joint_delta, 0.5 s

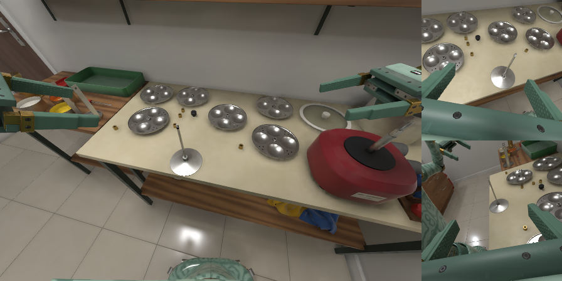R joints 46 49 8 108 -95 113 -69, 457 -267 298, 10 94 -33, 98 -14 -11, 110. L joints 35 72 21 144 125 -94 -135, 411 254 311, 63 -48 -61, -64 -76 -6, 110. Torso joints 220. Base. Camera 195 -2 469, 64 1 -76, 1 -100 0

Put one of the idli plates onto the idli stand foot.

R500500499500500499501500 L499499500498500499499500 B544570454
